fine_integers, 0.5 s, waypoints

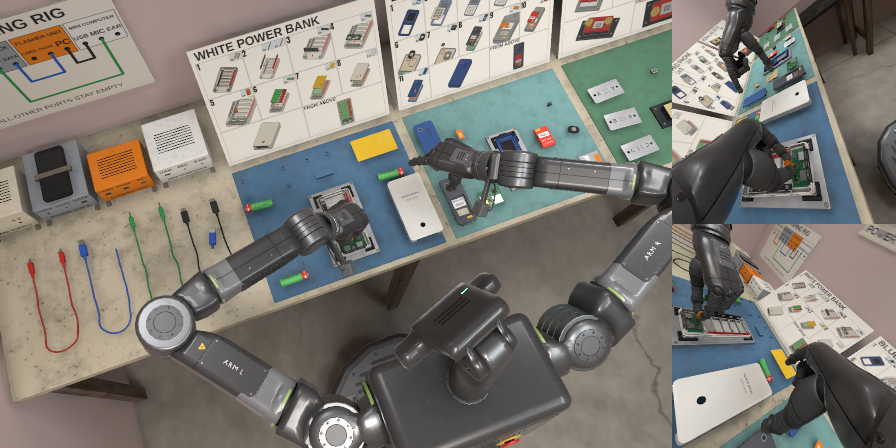R 485 -160 101, 20 17 -97, 74 62 26, 60, tips 15 -4 125, 15 98 126, 6 44 74, -10 40 66, -21 39 60. L 425 51 51, 0 0 -100, -34 94 0, 0, tips 15 -36 124, 16 -56 126, 7 -44 66, -10 -42 59, -22 -41 54. Base. Camera 55 209 1279, 32 -10 -94, -34 -94 -1
48460,-16022,10051,12709,27317,3598,6040,1527,-443,12461,1490,9837,12552,607,4356,7407,-971,4037,6612,-2137,3906,5960,42527,5075,5097,5405,-30940,-12,0,1520,-3555,12421,1597,-5614,12580,668,-4401,6618,-1038,-4166,5885,-2158,-4082,5365,0,0,0

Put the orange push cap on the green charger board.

48463,-16031,10044,12702,27307,3586,6031,1441,-519,12407,1466,9791,12483,608,4364,7407,-958,4048,6619,-2108,3923,6014,42474,5070,3880,5389,-30843,561,0,1620,-4248,12239,1696,-4966,12377,668,-4401,6519,-1059,-4192,5852,-2157,-4081,5267,-4,-9,2
